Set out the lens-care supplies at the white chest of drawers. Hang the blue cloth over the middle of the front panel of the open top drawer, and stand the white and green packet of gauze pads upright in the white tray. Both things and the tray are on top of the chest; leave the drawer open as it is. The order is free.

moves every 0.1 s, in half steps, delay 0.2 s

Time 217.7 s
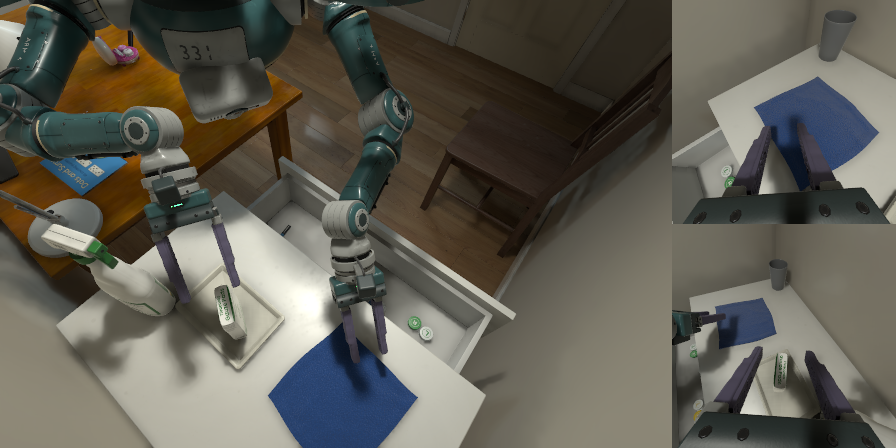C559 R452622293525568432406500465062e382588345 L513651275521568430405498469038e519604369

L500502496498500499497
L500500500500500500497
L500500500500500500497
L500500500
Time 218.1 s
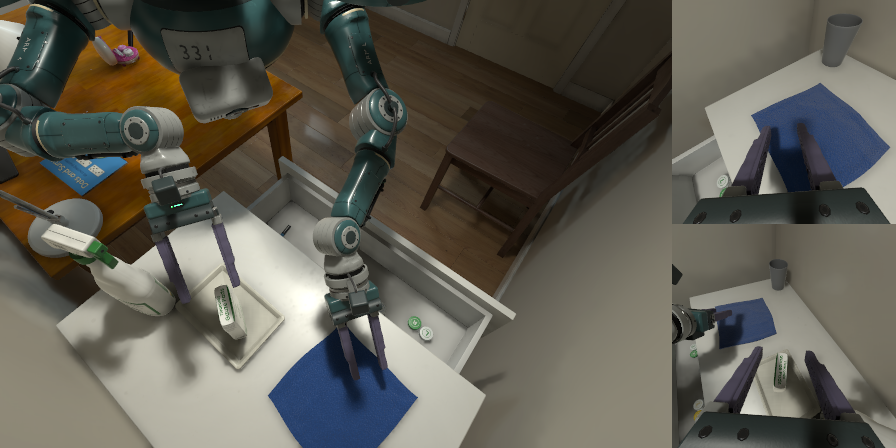C559 R452622293525568432406500465062e382587345 L513652271525565429406500467038e515601365

hold
hold
hold
L500522500
L500542500
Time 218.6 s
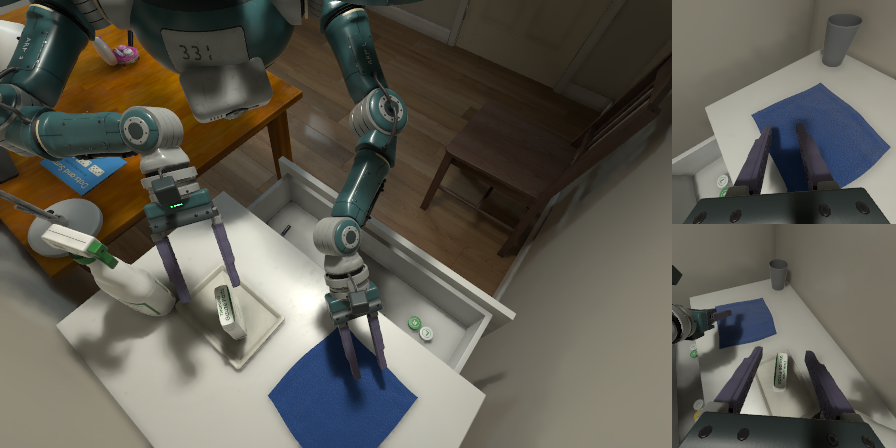C559 R452622293525568432406500465062e382587345 L513652271525565429406500467035e515601365

L501550503
L502542501500502500500
L500532500
L498524499
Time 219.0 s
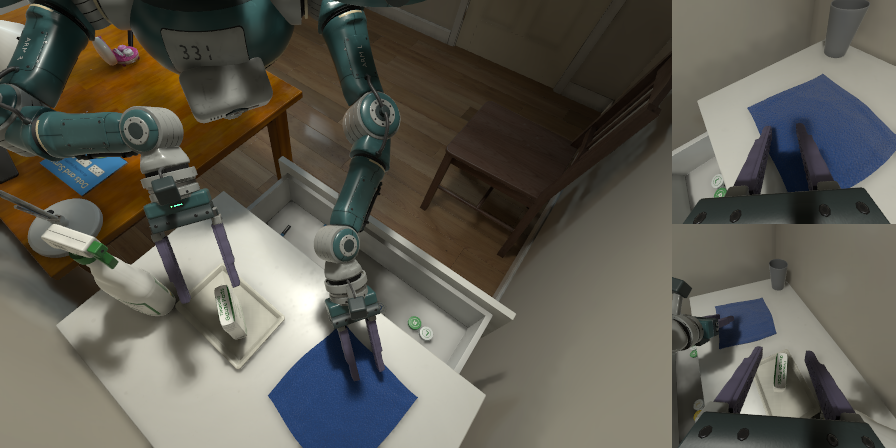C559 R452622293525568432406500465062e382587345 L513660271525565429406500467035e512602364

L500514500
hold
hold
L501504503502500501494
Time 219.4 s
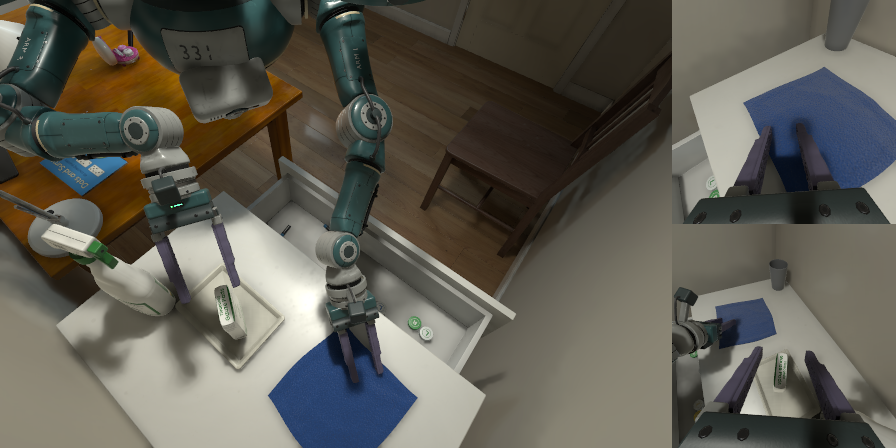C559 R452621293525568432406500465062e382587345 L513664270524565428405500468035e509603364

hold
hold
hold
hold
L501504503500498500494
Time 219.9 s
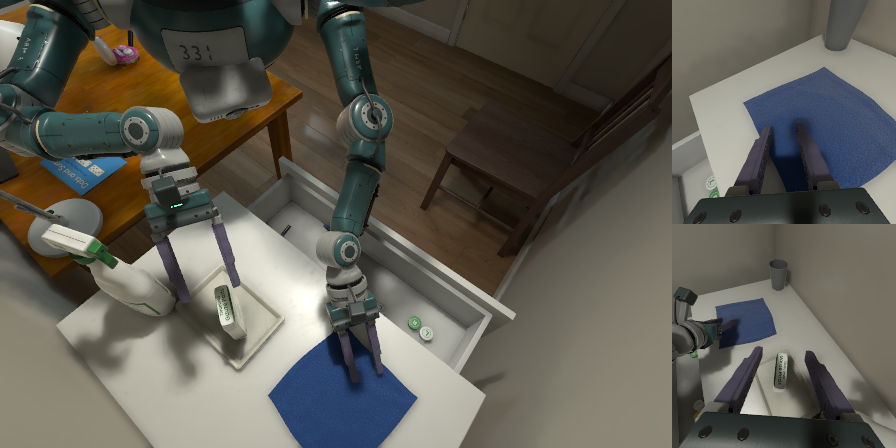C559 R452622293525568432406500465062e382587345 L513664270524565428405500468035e509603364

hold
L501504503503500499494
hold
L500504504502500501494
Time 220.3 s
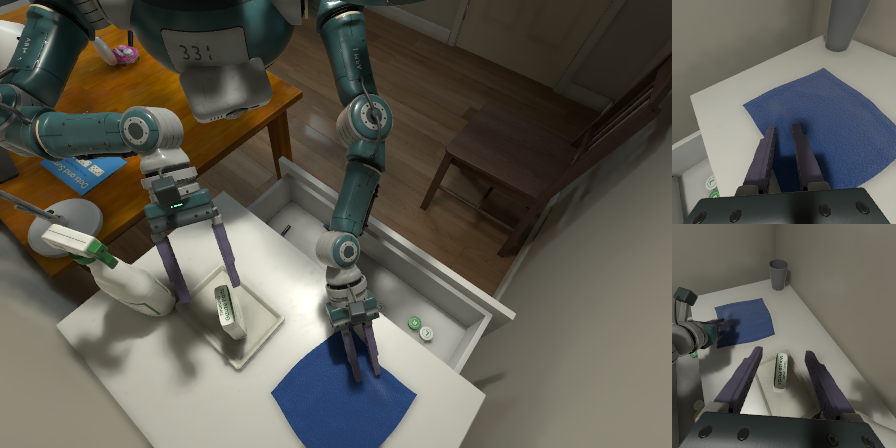C559 R452622293525568432406500465062e382587345 L513664270525565428405499467023e509603364

L500504504500500500500
L501504503500500500496
hold
L501504503503500499497
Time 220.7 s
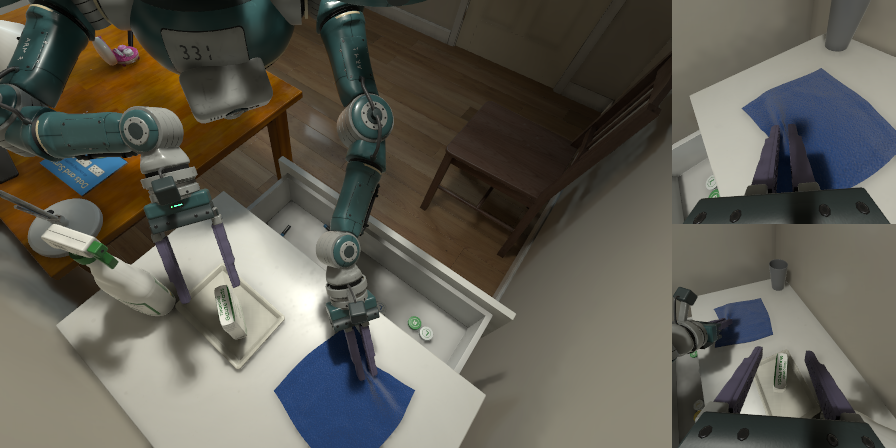C559 R452621293525568432406500465062e382587345 L513663270524565428405499468011e510602364

hold
hold
hold
hold
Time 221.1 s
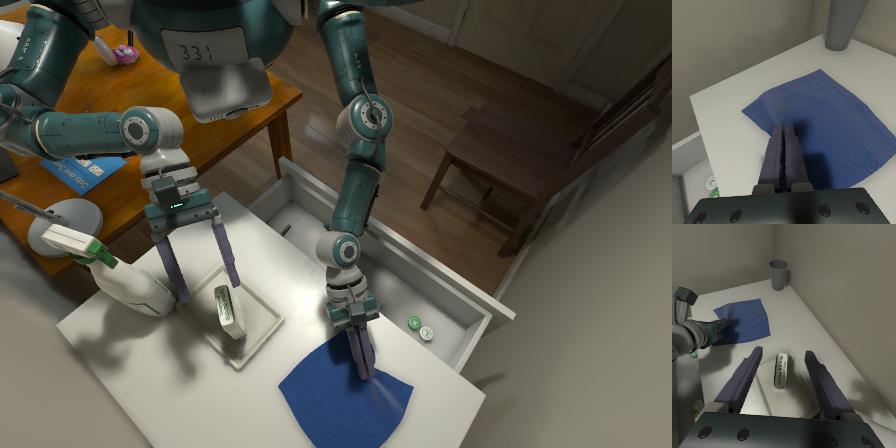C559 R452621293525568432406500465062e382587345 L513663270524565428405500468003e509602363

L501482503500498500504e517488499
L501460503e535476501
L501436506e549468501
L502424511
L506424532505494496500
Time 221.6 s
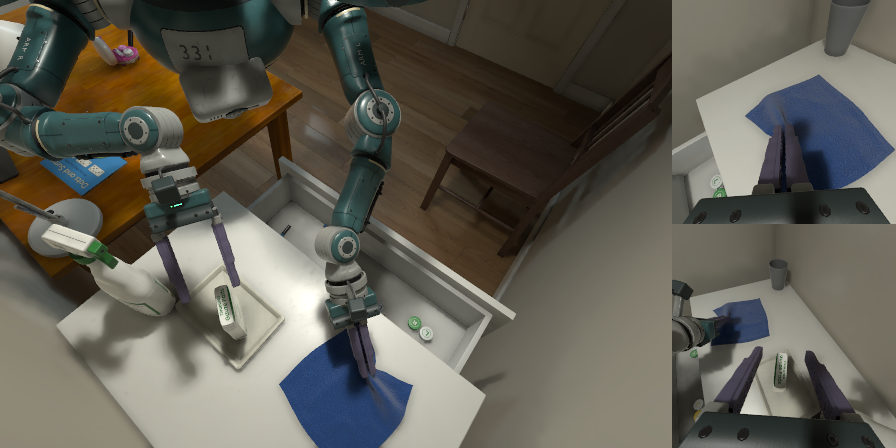C559 R452622294525568432406500465062e382587345 L513658271525565428406500467003e512600363

L509430556508486491500
L514442585511480486500
L518454606514476483500
L521466620515472481500
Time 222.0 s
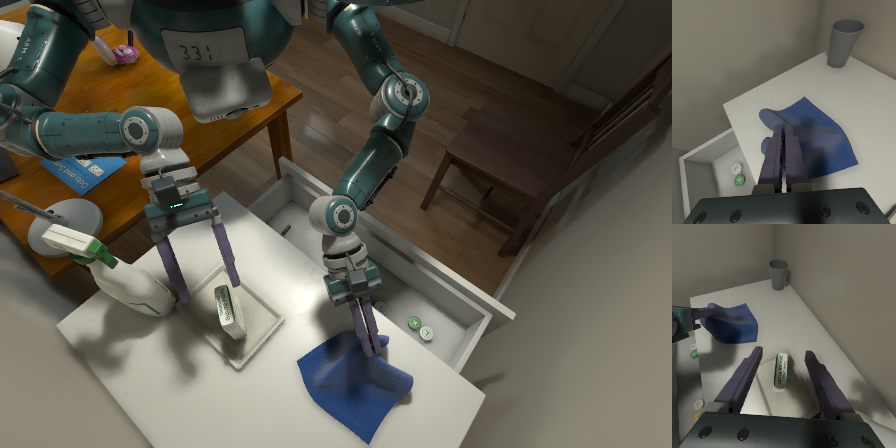C559 R452622293525568432406500465062e382587345 L514644279531567432408505462003e523594366

L518480623516470479500e519482507
L516496624516472482500e513474499
L516510624520472484500e506474494
L513528625522472488500e500482493
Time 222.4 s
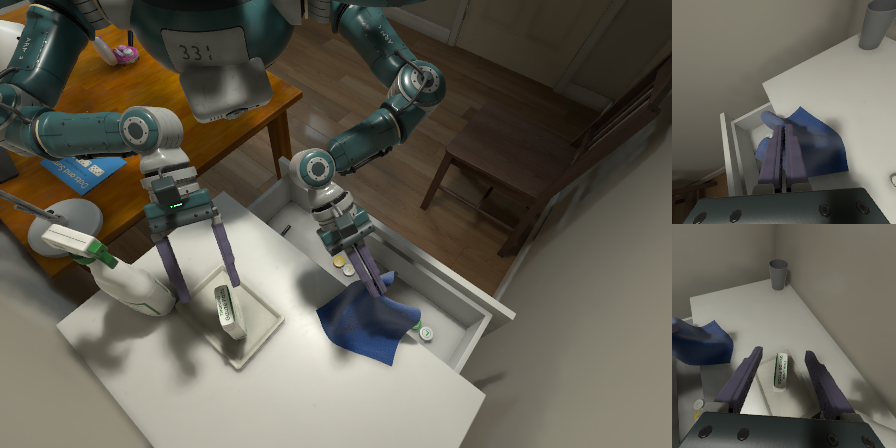C559 R452622293525569432406500465062e382587345 L517638303551567446417520448003e530591369

L511538621521472490500e492490490
L508542614518474490500e487494487
L506540601517478492500e485494486
L505532577514482493500e485496486
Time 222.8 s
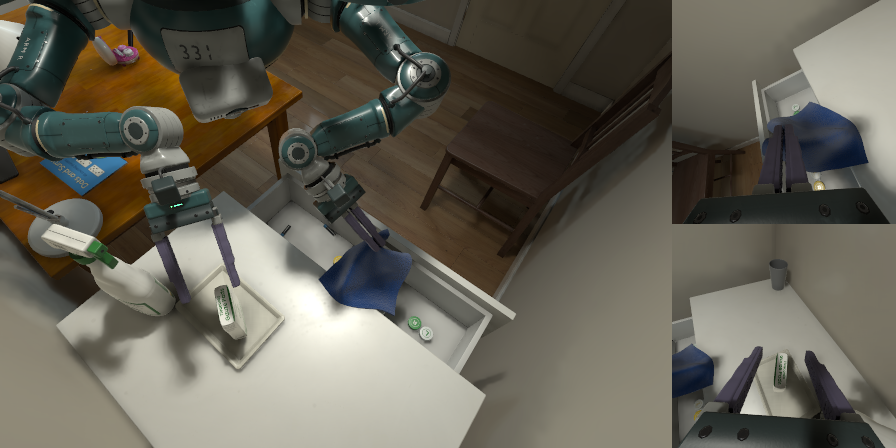C559 R452622293525568432406500465062e382587345 L519643327564569465430534438003e531587369

L504520550509488496500e489492488
L501510524
L500504507503498499500
hold
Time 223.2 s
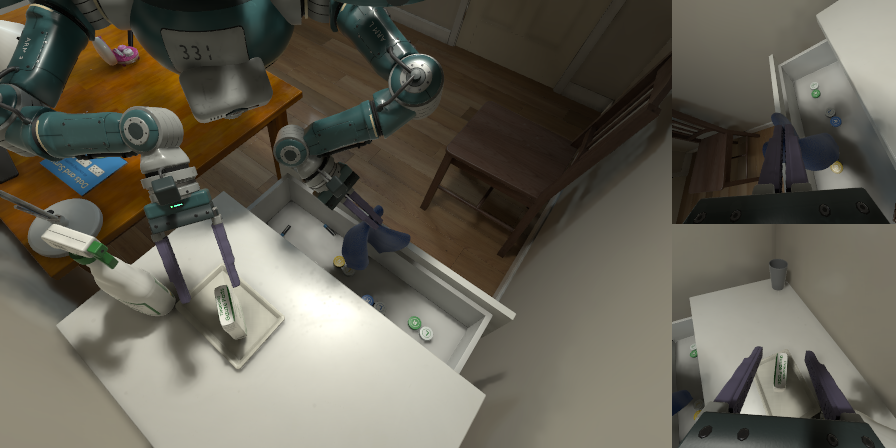C559 R452622293525569432406500465062e382587345 L520649341569568477437541434003e529586366

L500500500
hold
hold
hold
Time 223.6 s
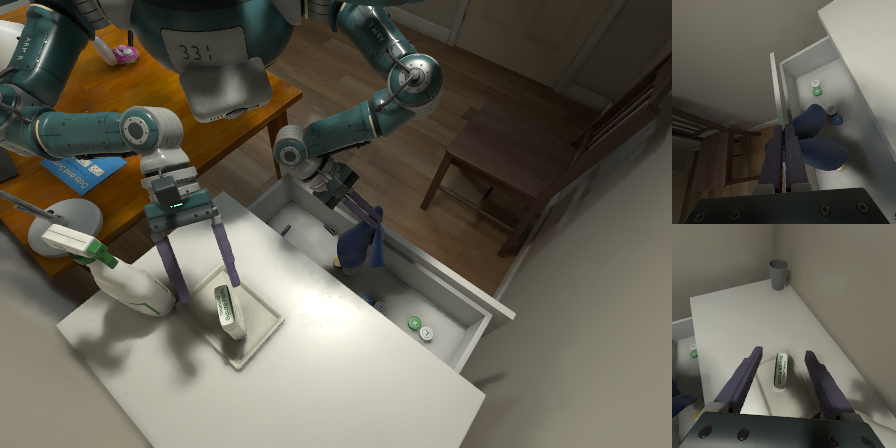C559 R452622293525568432406500465062e382587345 L520649342570568478438542434003e528586366

hold
hold
hold
hold
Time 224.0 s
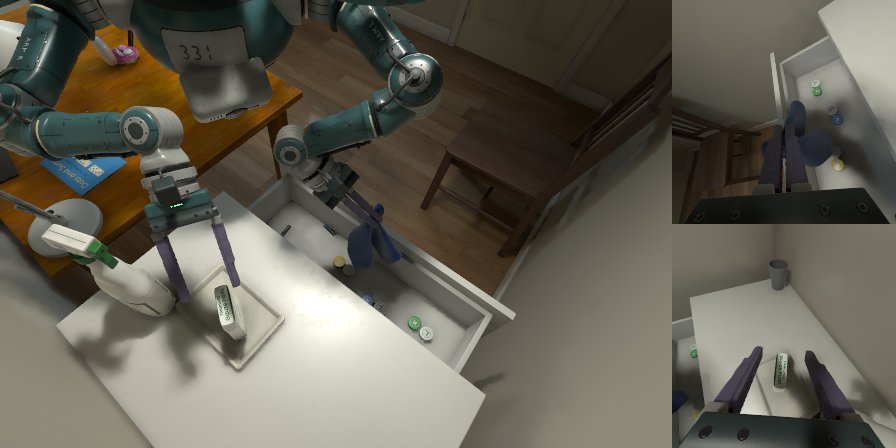C559 R452622293525568432406500465062e382587345 L520649342570568478438542434003e528586366

hold
L510504514e507496504
L524506530e519494515
L537508543e532498528
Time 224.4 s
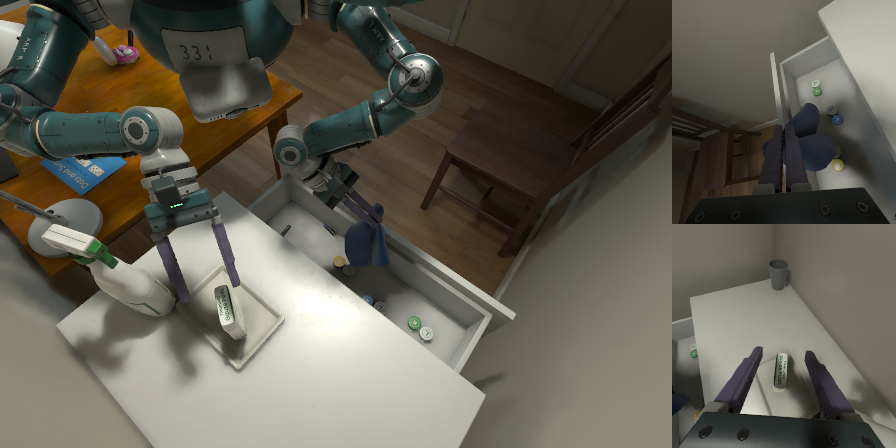C559 R452622293525568432406500465062e382587345 L520649342570568478438542434003e528586366

L543510549500498500500e538498534
L543516551
L539522546
L535532542
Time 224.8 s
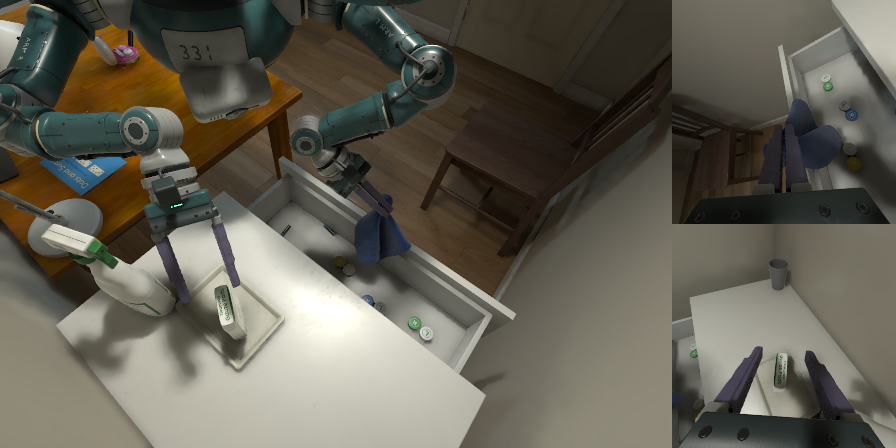C559 R452622293525569432406500465062e382588345 L528651350570568478438542434003e534585371

L530538536
L527544532
L523544527
L519544522
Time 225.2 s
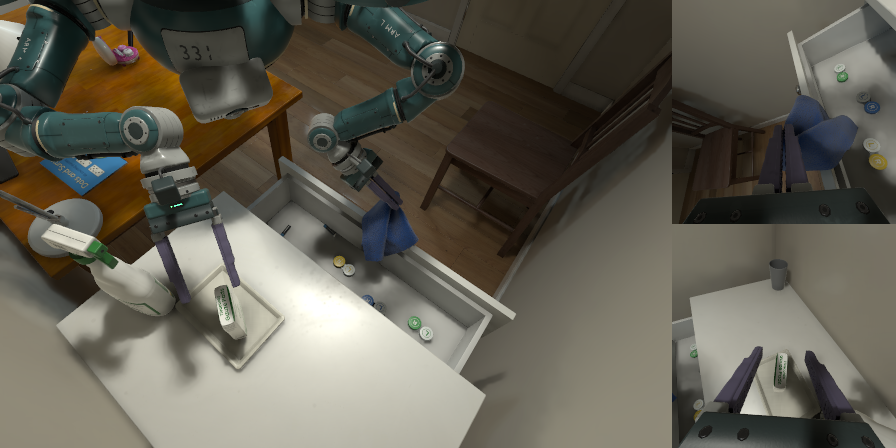C559 R452622293525569432406500465062e382587345 L534657359570568478438542433003e539587377

L513542518
L510538514
L508530510
L506518506
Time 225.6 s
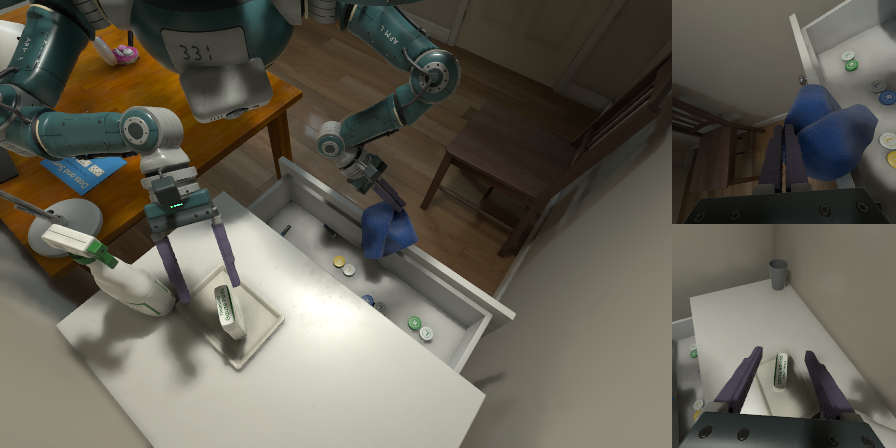C559 R452622293525569432406500465062e382587345 L538666363570568478438542433003e540591380

hold
hold
hold
hold
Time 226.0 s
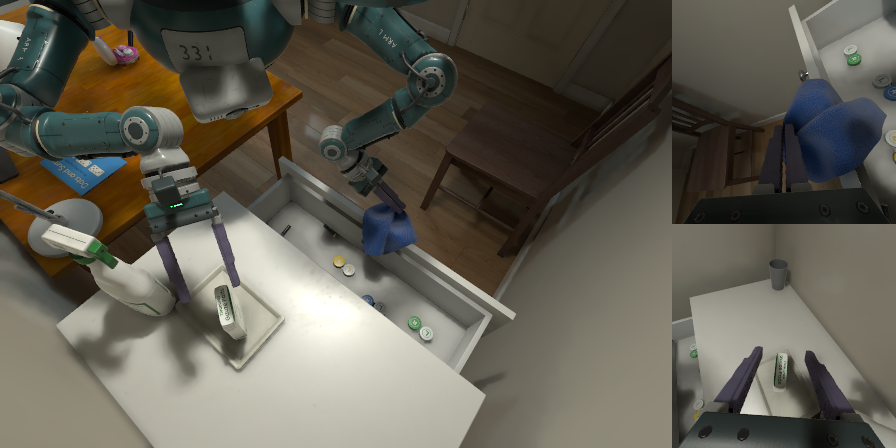C559 R452622293525568432406500465062e382587345 L539670364570568478438542433003e539593381

hold
L500500500500500500529
hold
hold
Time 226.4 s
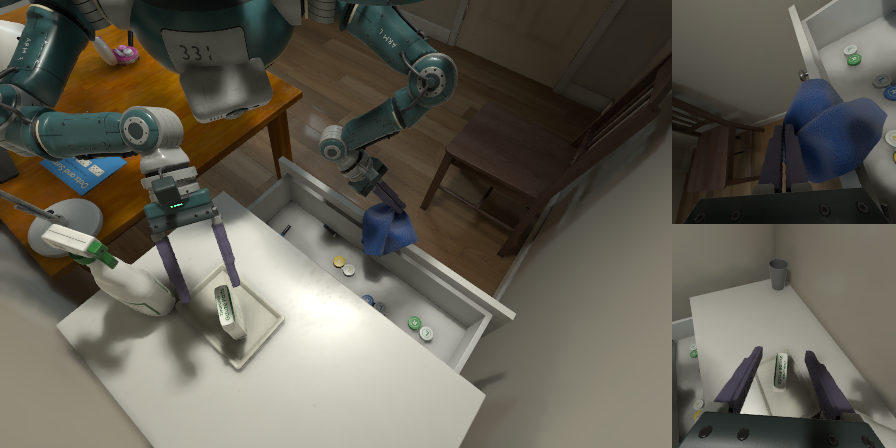C559 R452622293525568432406500465062e382588345 L539669364570568478438542433003e539593381

hold
hold
hold
hold
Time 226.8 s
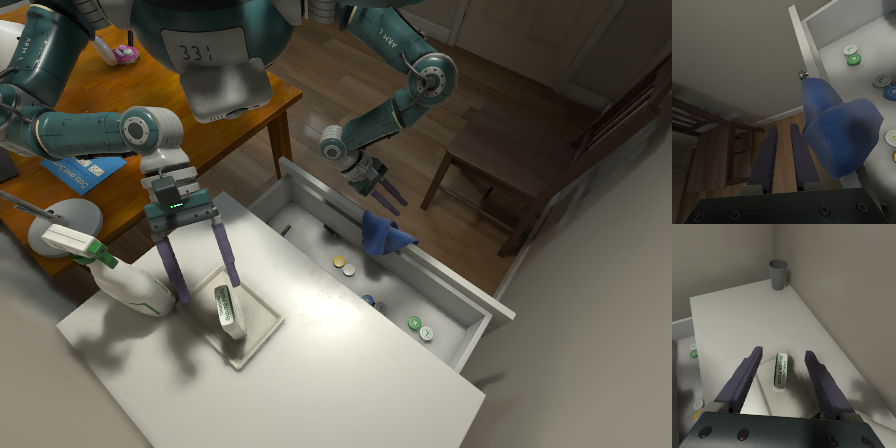C559 R452622293525568432406500465062e382588345 L539669364570568478438542433022e539593381

hold
L499498502500500500508
L502482508
L505460518500500500522
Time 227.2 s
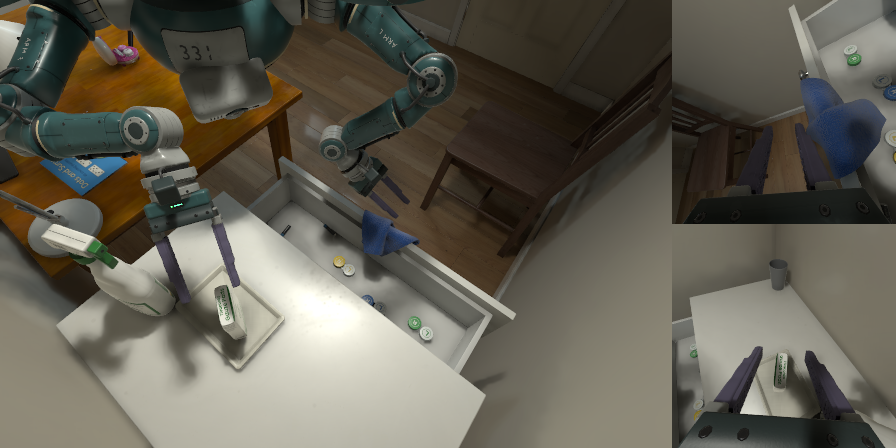C559 R452622293525568432406500465062e382588345 L539669364570568478438542433032e539593381

L509440527e526464522
L510428533500500500524
L508434529
L507452523
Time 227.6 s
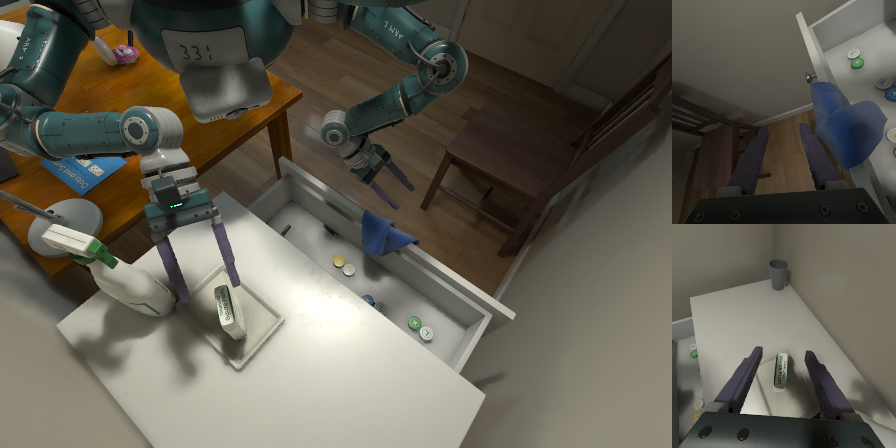C559 R452621293525568432406500465062e382587345 L540661368569569478438542434049e543589384

L504474512
hold
hold
hold
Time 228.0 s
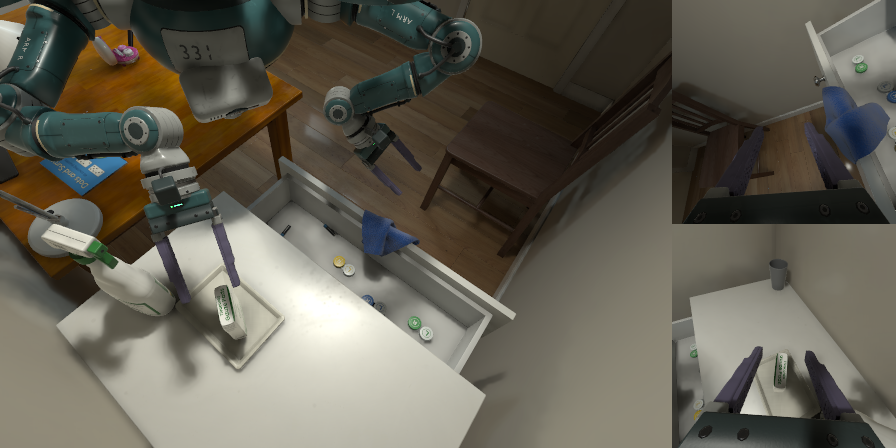C559 R452622293525569432406500465062e382587345 L541652372569569478438541433059e547583390

hold
hold
hold
hold
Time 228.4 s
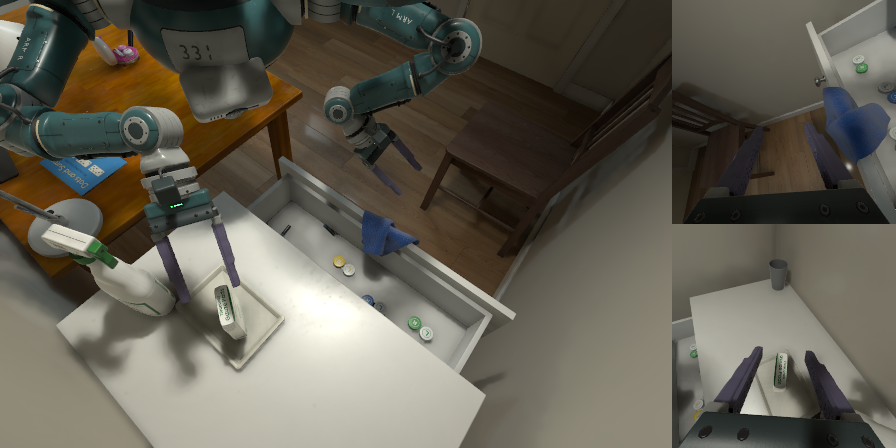C559 R452622293525568432406500465062e382587345 L541652372570569478438542433059e547583390

hold
hold
hold
hold
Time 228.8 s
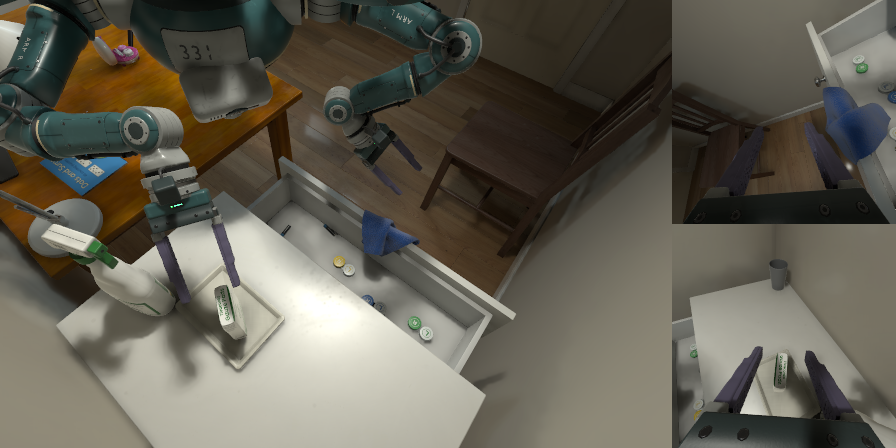C559 R452622293525568432406500465062e382587345 L541652372570568478438542433059e547583390

done
